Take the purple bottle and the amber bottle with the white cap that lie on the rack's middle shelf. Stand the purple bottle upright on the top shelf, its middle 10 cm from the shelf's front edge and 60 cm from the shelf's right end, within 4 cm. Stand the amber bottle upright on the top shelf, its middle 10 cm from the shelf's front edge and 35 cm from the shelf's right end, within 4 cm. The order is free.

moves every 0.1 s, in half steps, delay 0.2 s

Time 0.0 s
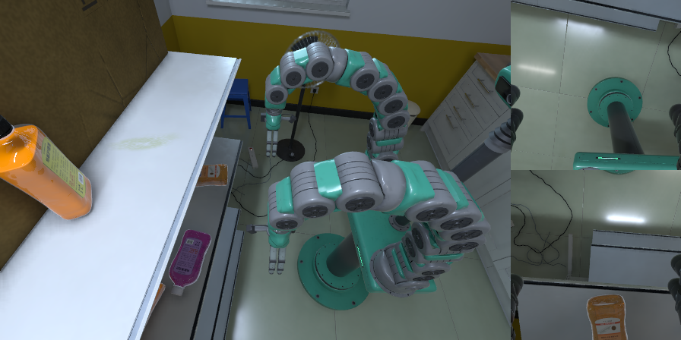C553 R523668417500600500498500400126t500425646i512574647m488574647e586592415 L521668310500600500502500600126t500575645i512426647m488426647e584592309

hold
R502504500500504500500 L496502502500498500500
R504512500500512500500 L490504501500494500500
R508524499500526502500 L480512502502488502500
R512540497500540504500 L470520503504482504500
R513556495500554504500 L459526504504476504500
R505564494497564506500 L451530506506472505500
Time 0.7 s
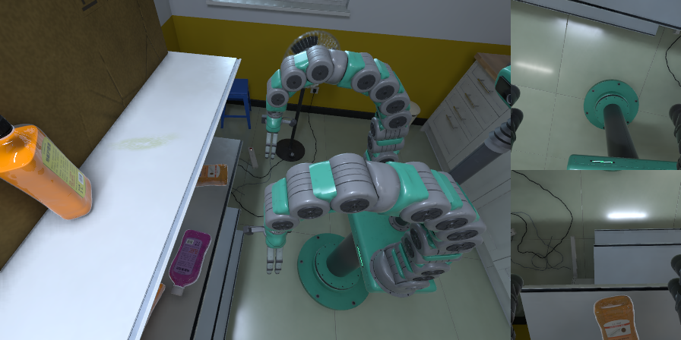C553 R524672416499600500485500401126t500425646i512574647m488574647e587592415 L518670310499600501495499600126t500575645i512426647m488426647e582593309

R494570495497568506500 L447532505506470505500
R480568496495570506500 L447530505505470507500
R468564495495570506500 L447530505505470507500
R456556496495570506500 L447532505505468507500
R446546495495570508500 L445532505505468507500
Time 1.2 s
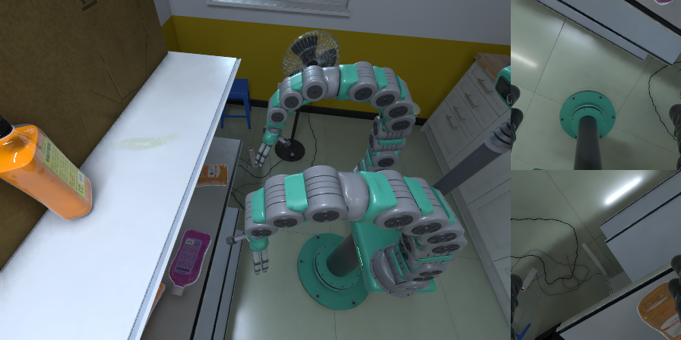C553 R522690415495600500431496428126t500425646i512574647m488574647e586597410 L505678312495600505470494595126t500575645i512426647m488426647e572598308

R440538496493570507500 L445528507505468507500
R436534496493568507500 L447528507505470507500
R432530496493568507500 L447532507505470507500
R430526498491570507500 L447532507505468507500
R428522497491570507500 L447530507503468506500
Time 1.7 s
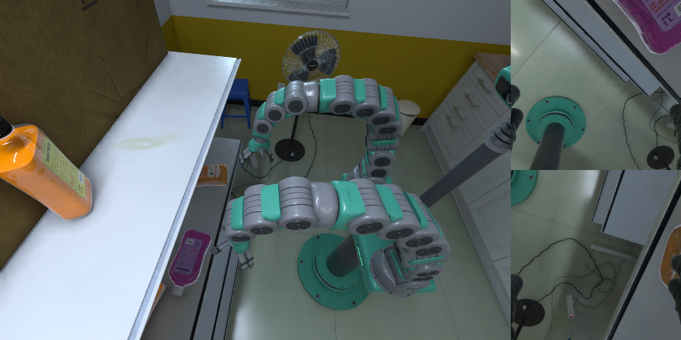C553 R507701414490599500402490484126t500425646i512574647m488574647e574607406 L490686313489599507444488582126t500575645i512426647m488426647e561606308

R428520497491568507500 L447532505503470506500
R428516497489568509500 L447532505505470507500
R426512497487570509500 L445530505505468507500
R428514497487570507500 L445528507505468509500
R426508497487568507500 L447532507505468507500
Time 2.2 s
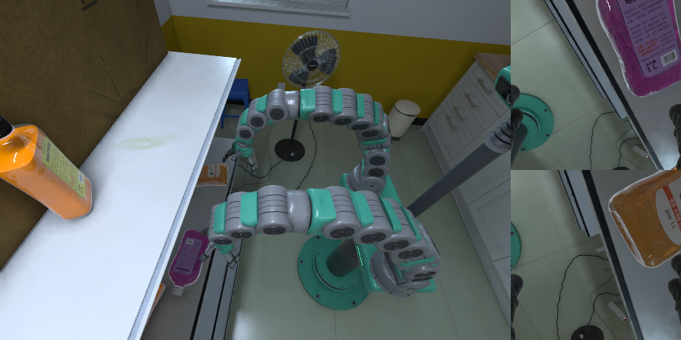C553 R488707413485599500413487548126t500425646i512574647m488574647e560616407 L476695315483598507424483562126t500575645i512426647m488426647e551615309

R428510497485568509500 L447532505505468507500
R426506497485566509500 L447530505505470507500
R426506499485566509500 L447528507505470507500
R436506500487560507500 L453528506503474506500
R448502499487548505500 L463522505503478506500
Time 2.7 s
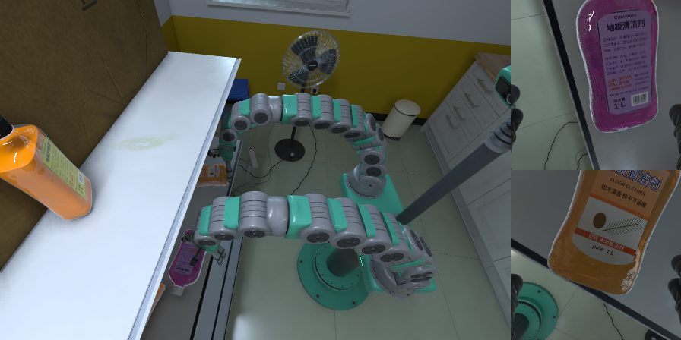C553 R469710413480598499459492591126t500425646i512574647m488574647e546627413 L461703317477597506410476537126t500575645i512426647m488426647e541624310

R460500500491534505500 L474514504504484504500
R474500500493524505500 L482510502502490502500
R486502499 L490506501500494502500
R494500501500504502500
hold
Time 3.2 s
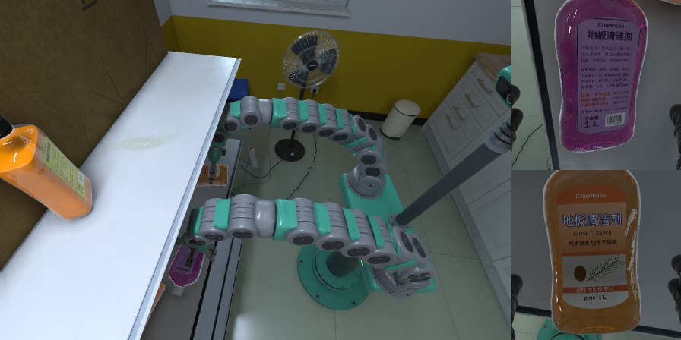C553 R458710413476597499494500600126t500425646i512574647m488574647e537635417 L453707318473596504406473522126t500575645i512426647m488426647e534632311

L500500500
hold
hold
R494508501498500496500t500503500i500497500m500497500 L486508501500500496500t500497500i500504500m500503500
R488520503499500492500t500509500i500491500m500491500 L474520502501500492500t500491500i500509500m500509500
R486534503501498490500t500512500i500488500m500488500e462556523 L476538500501500490500t500488500i500512500m500512500
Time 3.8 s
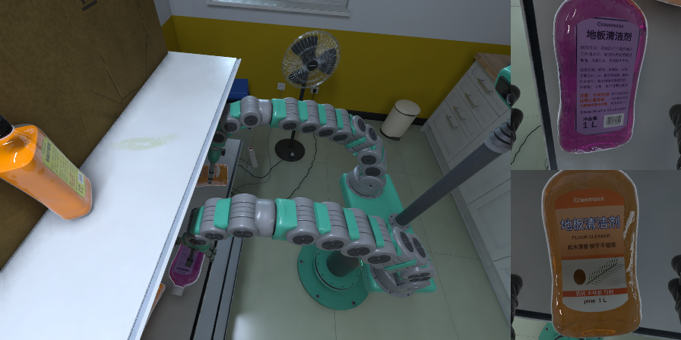C553 R457710413476597499495499600126t500425646i512574647m488574647e537635417 L452707318473596504406473521126t500575645i512426647m488426647e534632311

R488544503501498488500t500511500i500489500m500489500e458566520 L482550498499500488500t500489500i500511500m500511500
R490542501499500490500t500508500i500489500m500489500 L488552497499500490500t500492500i500511500m500511500
R490540499499500492500t500506500i500489500m500489500 L494554497t500494500i500511500m500511500
R496528502t500501500i500489500m500489500 L498536498500500498500t500495500i500511500m500511500
R498520502t500499501i500501500m500501500 L500522500t500494500i500499500m500499500
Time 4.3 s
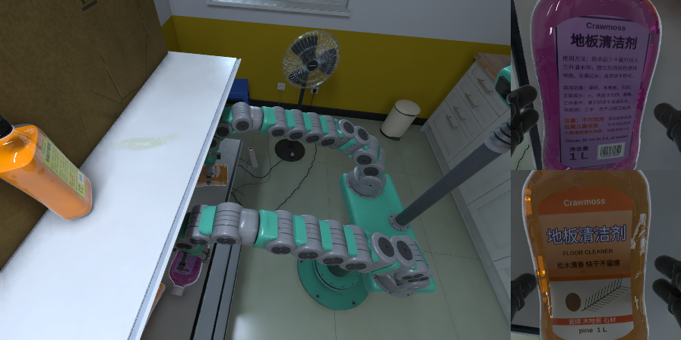C553 R454719413485599499494500600102t500438646i512558647m488558647e528648421 L448719317482598504404482521101t500560646i512442647m488442647e523647310

R498510502t500511503i500495501m500496501 L498512500t500494502i500506501m500505501
Rt500524503i500488501m500489501 Lt500482502i500515501m500514501
Rt500528502i500481501m500482501 Lt500473501i500524500m500523500
Rt500527501i500477499m500478499 Lt500473501
R500502502t500531499i500475499m500477499 Lt500469499i500526499m500525499
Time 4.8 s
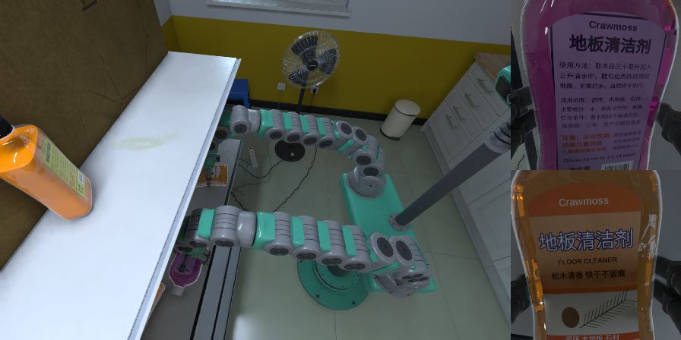C553 R454723413486599499494500600097t500439647i512554647m488553647e526652422 L447722317483598504404483521099t500560646i512443646m488445647e522649310

hold
R500496502i500476499 L500498500i500525500
R502488502 L502490500t500470499
R506472503500500502500 L506474499500500502500
R512456499499500506500 L512458499500500504500
R524448498499500508500e544442498 L524448498501500508500
R534452499499500508500e555436493 L534448499501500508500
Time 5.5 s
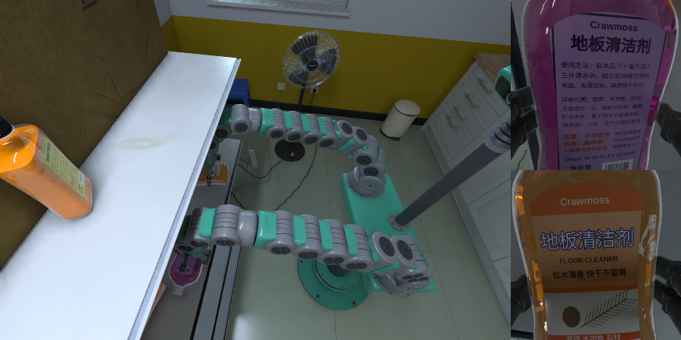C553 R454720414485599499494500600095t500440646i512553647m488552647e527651421 L448720317482598504404482521098t500560646i512444646m488445647e523648310

R530460501499500508500e547444486 L532458499499500506500
R524472498 L520474498500500504500
R512482501500500502500 L512488499500500502500
R506490501
hold
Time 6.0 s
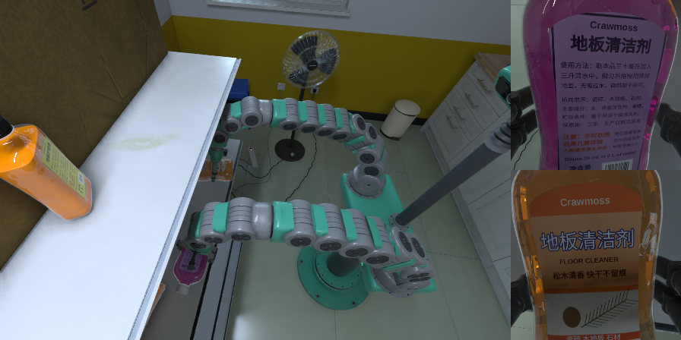C553 R461712413480598499494500600095t500440646i512553647m488552647e537637419 L455712317477597504405476521098t500559646i512444646m488445647e533634311

hold
R510490497500500502500 L510490499498502502500
R523486494499500506500 L520486500495504506500
R535480491499500510500 L530478499493506507500
R547476490501500512500 L540474498491506509500
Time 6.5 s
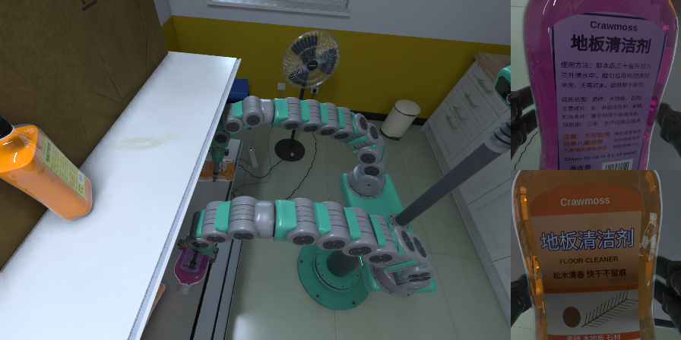C553 R463712413478598499494500600095t500440646i512553647m488552647e539635418 L456711317475597503406475522098t500559646i512444646m488445647e535632311

R553472489501500514500 L545466496491508511500
R558466485500502518500 L551464497489510511500
R564462484500502518500 L554456499487512513500
R570458482500500518500 L556452499484512517500
R578450481500500522500 L560444500482514516500
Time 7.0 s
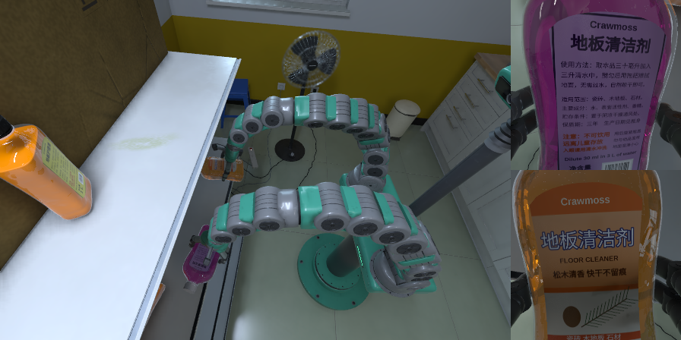C553 R475706410465594498495500600095t500440646i512553647m488552647e556622406 L467705316465594497411468532098t500559646i512444646m488445647e549620316

R582440477502502524500 L564432500480516518500
R585430476502502526500 L562422502480518520500
R581422475501502528500 L560416504478518522500
R575414475501502528500 L554410505478518522500
R567408474501502528500 L546408504478518522500
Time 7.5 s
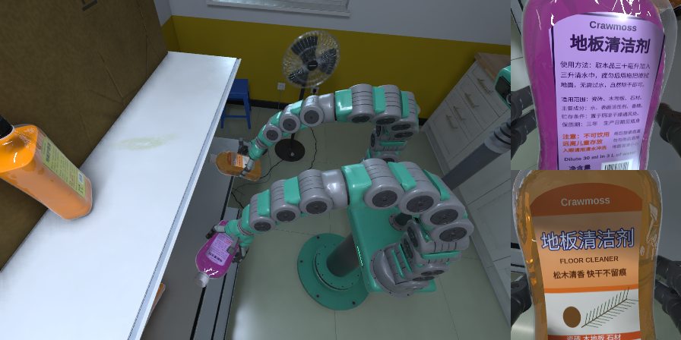C553 R495692405444583498496499600095t500440646i512554647m488552647e586607396 L482689316447584489424459550098t500559646i512444646m488445646e575607324

R558404477501502528500 L540406506478518522500
R548398478501502528500 L532402505478518522500
R540396480499502528500 L526402506478518522500
R530390481499500530500 L522402506478518524500
R522390482501500530500 L517402508480518524500
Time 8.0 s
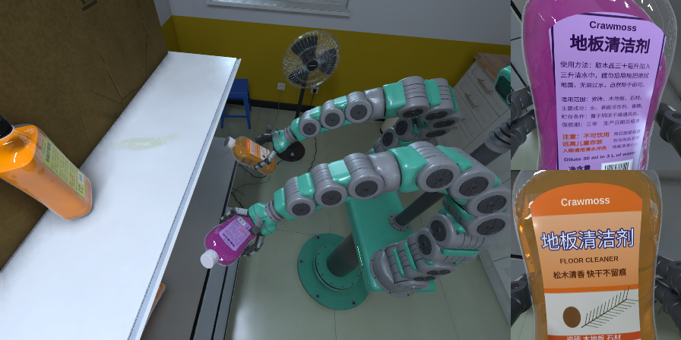C553 R510668400424565499498498600095t500440646i512554647m488552647e618598393 L492665316428568484444457571098t500559646i512444646m488445646e600598330

R518388484501502530500 L513400507480518524500
R509390485499502530500 L507400509478518524500
R503390486499502530500 L505400509478518524500
R497390488499502530500 L503400508480518524500
R493390487499500532500 L499400508480518524500
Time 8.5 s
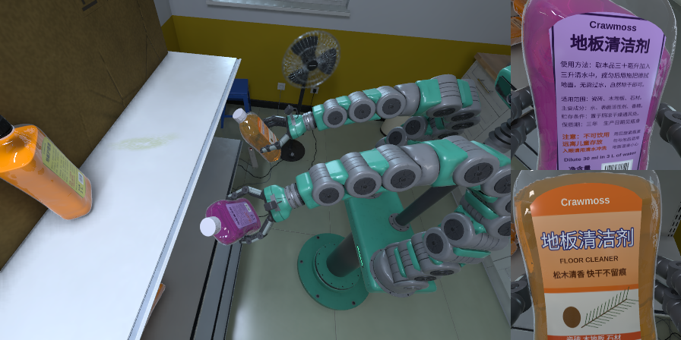C553 R514640395409542500499498600095t500440646i512554647m488552647e638595391 L495639318413547487467463587098t500559646i512444646m488445646e617593330

R489390487499500532500 L495402510480518524500
R487392487499502530500 L493404509480518524500
R481394490499502530500 L491404509480520524500
R475398492499502532500 L487404509478520526500
R465400493499500532500 L481406510480518526500
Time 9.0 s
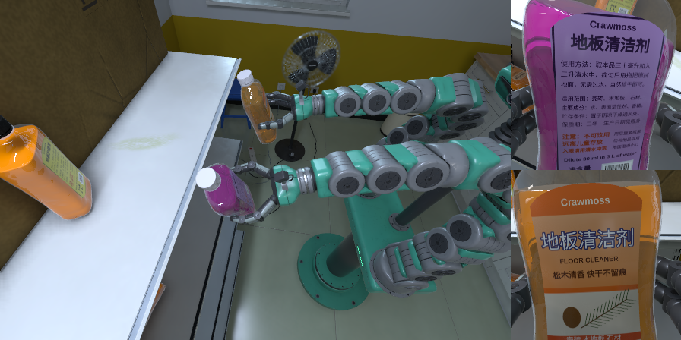C553 R511610392401516501501499600095t500440646i512554647m488552647e643593389 L494613321403526495489476597098t500559646i512444646m488445646e624589324

R452400494499500530500 L473408512480518524500
R436416498500502526500 L458408516482518522500
R419432503500502522500 L444416515484516521500
R405456507499500516500 L426438517488510517500
R399480511499500510500 L412460518493506511500
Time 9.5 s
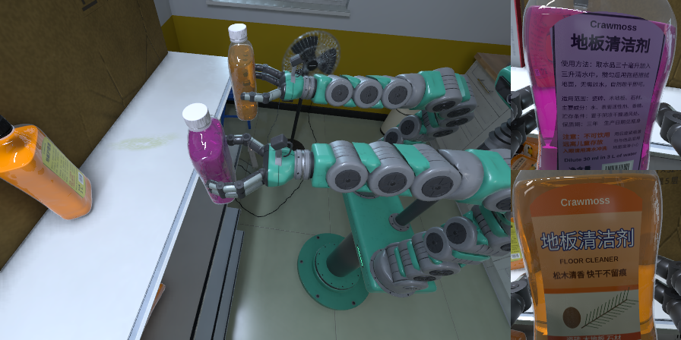C553 R498586391400492502502499600095t500440646i512554647m488553647e633590390 L485588325401506509509495599098t500559646i512444646m488445646e619585312

R394496514 L402488521
R394508514 L402500519e397526509
R404514513 L410514520
R417526512 L422526517
R441524509 L445526513
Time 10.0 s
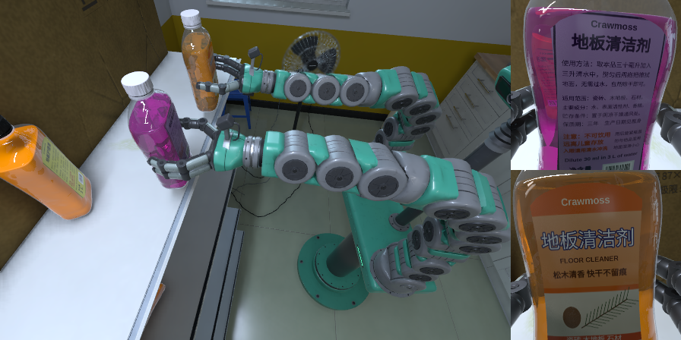C553 R470583393401487503503500600095t500440646i512554647m488553647e605592393 L461583329401502513513500599098t500560646i512445647m488446646e594589308

R455530506 L457532508
R474522502 L478518504
R484518501 L488512503
R494508499
L498500500
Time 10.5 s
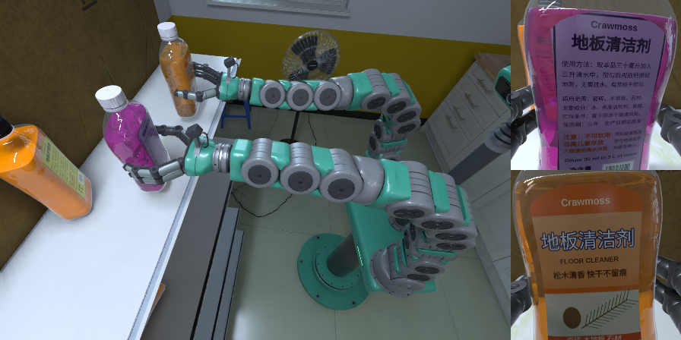C553 R457590395401486502502500600095t500440646i512554647m488553647e590596398 L448590331401501513513500599098t500560646i512445647m488446646e580595312

hold
hold
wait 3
R500494502
hold
hold
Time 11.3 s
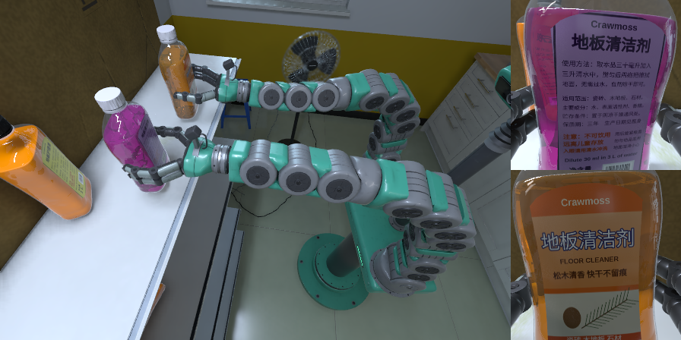C553 R457591395401486502502500600095t500440646i512554647m488553647e589597398 L448591331401501513513500599098t500560646i512445647m488446646e579595312

hold
R502498500500500502500 L502496500502500504500
R502502502499500506500 L502500500501500508500
R500504500499500508500 L500508498501500508500
R498508496 L498510500
R500504498 L500508500
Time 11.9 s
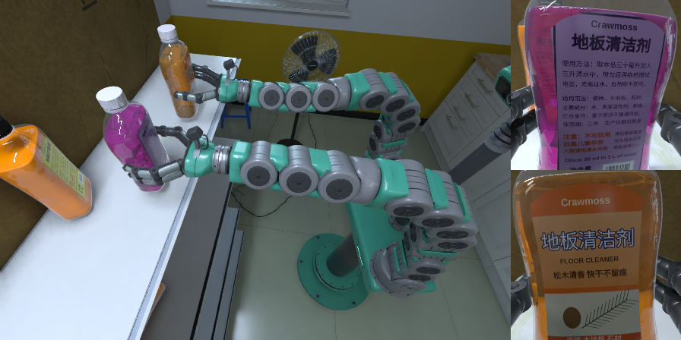C553 R457591395401485502502500600095t500440646i512554647m488553647e589597400 L448591331401498513513500599098t500560646i512444647m488446646e580596313

R500504500 L502504500
R500506500 L502506500
R500508500 L500508500
R500508500 L500512500
R500510500 L500514500
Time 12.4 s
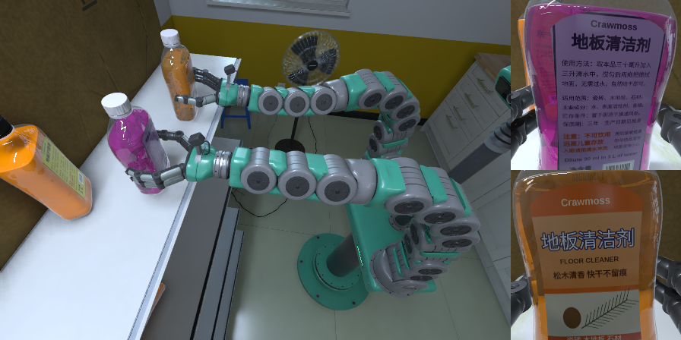C553 R457594395402483502502500600095t500440646i512554647m488553647e588598402 L448593331401496513513500599098t500560646i512445647m488446646e580597315

R500496500 L500496500500500500500
hold
hold
hold
hold
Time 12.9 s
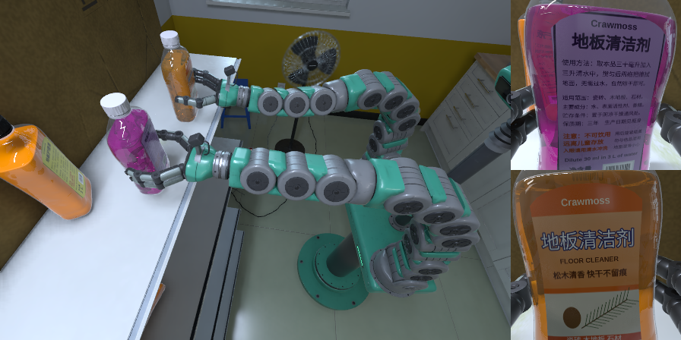C553 R457594395402483502502500600095t500440646i512554647m488553647e588598402 L448593331401495513513500599098t500560646i512445647m488446646e580597315

hold
R500502502500500500500t500518501i500485500m500486500 L500502500498500500500t500481501i500515500m500515500
Rt500503500i500497500m500498500 Lt500497500i500503500m500503500
Rt500499500i500501500m500501500 Lt500501500i500499500m500499500
R500502500t500499500i500502500m500502500 Lt500501500i500499500m500499500
Rt500499500i500502500m500502500 L502502500t500502500i500498500m500498500
Rt500499500i500503500m500503500 Lt500502500i500498500m500498500
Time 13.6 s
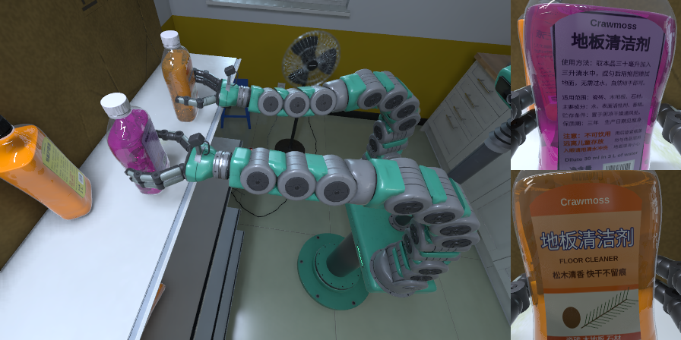C553 R457594395402483502502500600099t500438645i512555647m488554647e588598402 L448593331401496513513500599101t500561645i512443646m488444646e580597315

Rt500495500i500507500m500508500 L500502500t500506500i500493500m500492500
Rt500490500i500513500m500514500 L500502500t500509500i500488500m500487500
R508500499t500490501i500514500m500513501 L508500499t500511500i500487500m500489501
R520498498t500494501i500511500m500511500 L520498498i500490500m500492501
R540498498t500496500i500506499m500506499 L541496496m500494500
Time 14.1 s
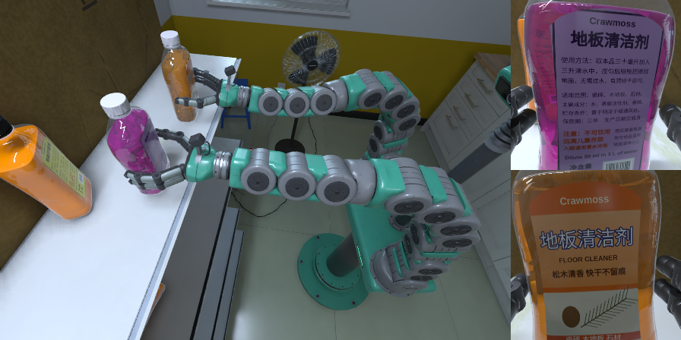C553 R457594395402483502502500600113t500432645i512563647m488562647e588598402 L448594331401496513513500599115t500568645i512436647m488437646e580597315

R558496499 L559496491
R580490499t500499499 L578492487
R593488499 L588494486
R591490498 L589492488
R579490497 L579494491
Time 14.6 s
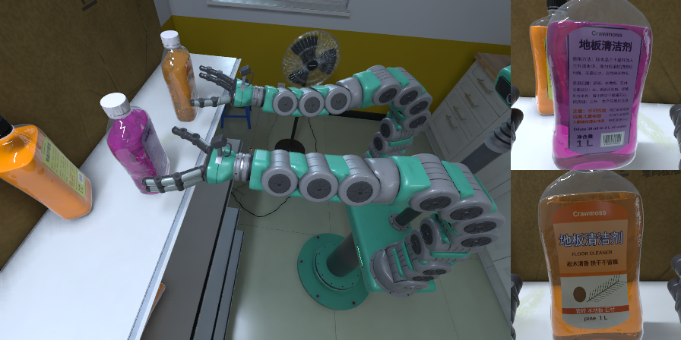C553 R470593395402482502502500600126t500425646i512574646m488573647e600595403 L461593330401495513513500599126t500576645i512426646m488426646e593593315

R556494499 L557494493
R534494501 L532498497
R514500501 L514500499
hold
L500500500
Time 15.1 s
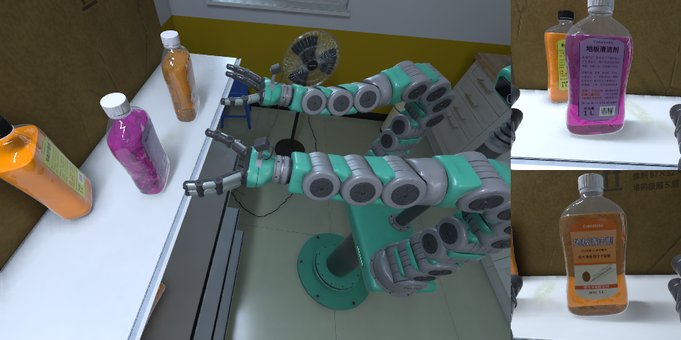C553 R487592394402482502502500600126t500425645i512574646m488574647e617592403 L478591327401495513513500599126t500576645i512426646m488426646e610589313

hold
hold
hold
hold
hold
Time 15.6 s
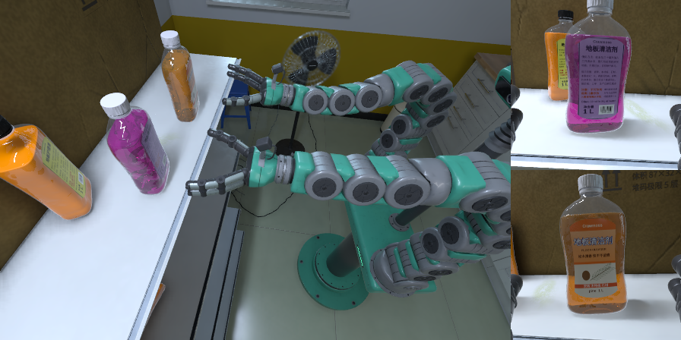C553 R488592395402483502502500600126t500425645i512574646m488574647e618592403 L479591327401496513513500599126t500576645i512426646m488426646e611589313

hold
hold
hold
hold
hold
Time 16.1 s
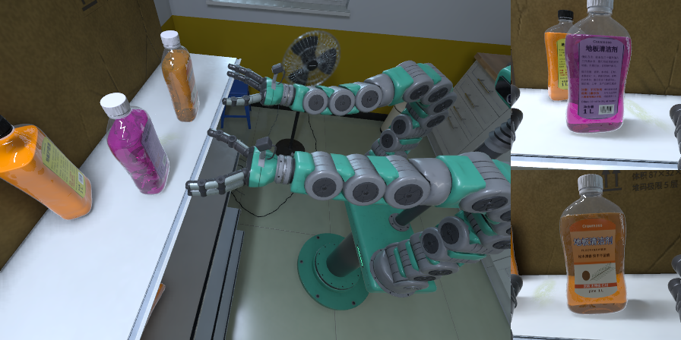C553 R488592395402483502502500600126t500425645i512574646m488574647e618592403 L479591327401496513513500599126t500576645i512426646m488426646e611589313

done
